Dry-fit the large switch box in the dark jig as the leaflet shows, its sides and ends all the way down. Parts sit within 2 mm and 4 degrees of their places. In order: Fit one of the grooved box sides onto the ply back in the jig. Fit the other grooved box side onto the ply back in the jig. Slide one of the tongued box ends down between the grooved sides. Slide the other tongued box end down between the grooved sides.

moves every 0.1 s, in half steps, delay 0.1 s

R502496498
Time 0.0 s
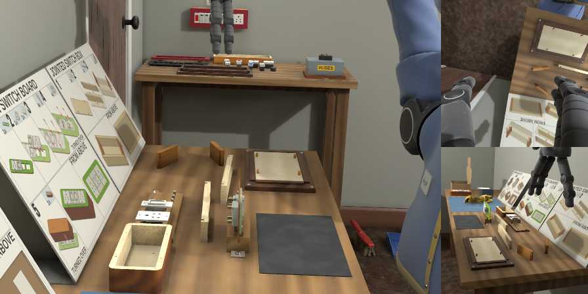C515 R499556720500600500512500401152t500408677i515590678m485590678e609476740

B500503499
B500511495
B500521491
B501532486
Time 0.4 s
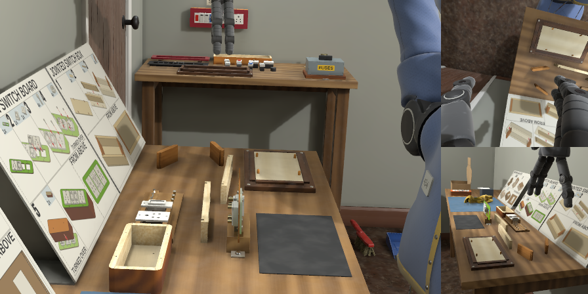C515 R500556719501600500511500401152t500408677i515590678m485590678e610476738

B501541482
B501550478
B502557476
B502563473
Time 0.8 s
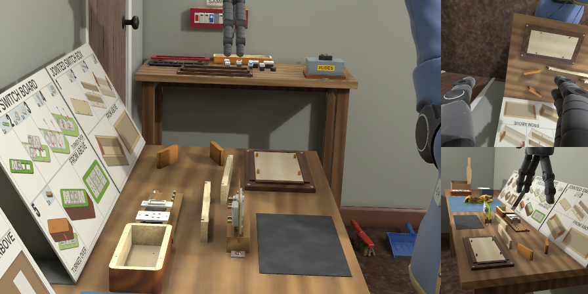C515 R508556708500600500506500400152t500408677i515590678m485590678e618476723

R501498498 B502567471
B502568471
B502568471
B502566472
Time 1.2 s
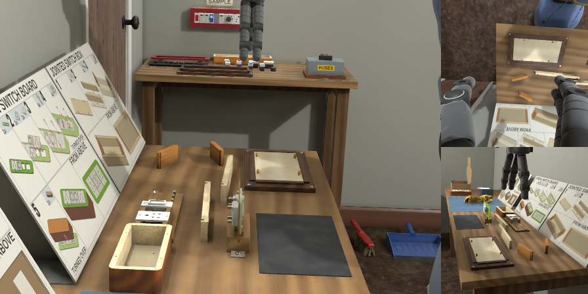C515 R519556691500600500497500400152t500408677i515590678m485590678e630476698

B502563473
B502557476
B501550479
B501543482
